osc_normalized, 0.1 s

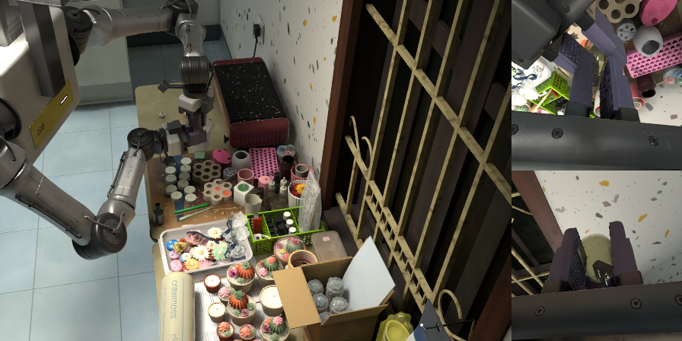R 384 244 203, 85 53 0, -53 85 0, 26. L 377 241 243, 0 0 -100, 35 93 0, 11. Base. Camera 792 -1059 1279, -14 73 -67, 98 21 3

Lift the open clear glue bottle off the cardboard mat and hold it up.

[0.000, 0.000, 0.000, 0.000, 0.000, 0.000, 0.76, 0.001, -0.002, 0.000, 0.000, 0.000, 0.000, 0.29, 0.000, 0.000, 0.000]
